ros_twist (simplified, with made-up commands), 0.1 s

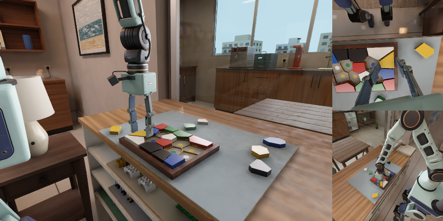R 388 130 53, 0 0 -100, -23 97 0, 56. Base. Camera 105 -328 271, 62 73 -29, 76 -66 -2

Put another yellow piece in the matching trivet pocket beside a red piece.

twist: {linear: {x: -0.011, y: 0.029, z: 0.038}, angular: {x: 0.00, y: 0.00, z: -0.30}}
gripper: {position: 0.056}
cmd_vel: {linear: {x: 0.000, y: 0.000}, angular: {z: 0.00}}
